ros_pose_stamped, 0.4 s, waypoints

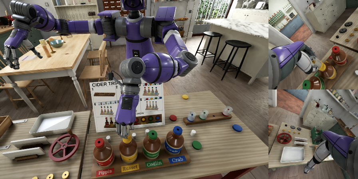R 516 -395 409, 0 0 -100, 100 -6 0, 96, tips 15 -12 123, 21 106 124, 4 106 125, -13 107 122. L 636 138 253, -2 1 -100, -99 -12 1, 29, tips 15 -24 124, 25 -67 125, 7 -68 125, -10 -43 56. Base. Camera 871 262 643, -74 -26 -62, -30 95 -4
right_pose: {position: {x: 0.5162, y: -0.3951, z: 0.4095}, orientation: {x: 0.727, y: 0.687, z: -0.002, w: 0.001}}
right_gripper: {position: 0.0960}
right_thumb: {thumb_x: 0.0150, thumb_y: -0.0120, thumb_z: 0.1231}
right_index: {index_x: 0.0211, index_y: 0.1057, index_z: 0.1242}
right_middle: {middle_x: 0.0040, middle_y: 0.1063, middle_z: 0.1253}
right_ring: {ring_x: -0.0125, ring_y: 0.1067, ring_z: 0.1216}
left_pose: {position: {x: 0.6359, y: 0.1379, z: 0.2531}, orientation: {x: 0.749, y: -0.663, z: -0.008, w: 0.003}}
left_gripper: {position: 0.0287}
left_thumb: {thumb_x: 0.0150, thumb_y: -0.0235, thumb_z: 0.1238}
left_index: {index_x: 0.0247, index_y: -0.0668, index_z: 0.1248}
left_middle: {middle_x: 0.0073, middle_y: -0.0676, middle_z: 0.1250}
left_ring: {ring_x: -0.0099, ring_y: -0.0428, ring_z: 0.0559}
base: {forward: 0.0000, left: 0.0000, turn_left: 0.000}

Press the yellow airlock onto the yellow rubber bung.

right_pose: {position: {x: 0.5163, y: -0.3952, z: 0.4093}, orientation: {x: 0.727, y: 0.687, z: -0.001, w: 0.001}}
right_thumb: {thumb_x: 0.0149, thumb_y: -0.0120, thumb_z: 0.1231}
left_pose: {position: {x: 0.6363, y: 0.1378, z: 0.2365}, orientation: {x: 0.749, y: -0.663, z: -0.009, w: 0.002}}
left_gripper: {position: 0.0137}
left_thumb: {thumb_x: 0.0204, thumb_y: -0.0615, thumb_z: 0.1078}
left_index: {index_x: 0.0212, index_y: -0.0486, index_z: 0.1183}
left_middle: {middle_x: 0.0053, middle_y: -0.0476, middle_z: 0.1160}
left_ring: {ring_x: -0.0099, ring_y: -0.0421, ring_z: 0.0565}
